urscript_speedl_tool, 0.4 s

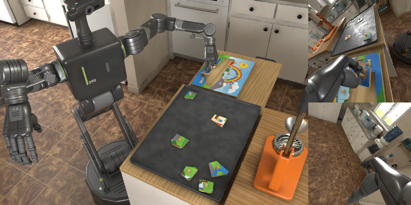R -403 641 537, 0 100 0, 14 0 -99, 96, tips 15 -12 123, 21 106 124, 4 106 125, -13 107 122, -28 104 102. L 231 1059 1408, -1 100 0, 4 0 100, 4, tips 15 -36 125, 24 -56 126, 7 -56 126, -10 -42 58, -22 -41 52. Base. Camera 1102, -6 68 73, 100 8 0

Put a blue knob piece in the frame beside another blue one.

speedl(in_tool([0.001, 0.001, 0.000, 0.00, 0.00, 0.00]), a=5) # right
rq_move(0) # right
set_thumb([0.000, 0.000, 0.000]) # right
set_index([0.000, 0.000, 0.000]) # right
set_middle([0.000, 0.000, 0.000]) # right
set_ring([0.000, 0.000, 0.000]) # right
set_little([0.000, 0.000, 0.000]) # right
speedl(in_tool([-0.003, 0.014, 0.047, -0.01, -0.01, -0.10]), a=5) # left
rq_move(255) # left
set_thumb([0.000, 0.000, 0.000]) # left
set_index([0.000, 0.000, 0.000]) # left
set_middle([0.000, 0.000, 0.000]) # left
set_ring([0.000, 0.000, 0.000]) # left
set_little([0.000, 0.000, 0.000]) # left
set_base([0.000, 0.000, 0.000])
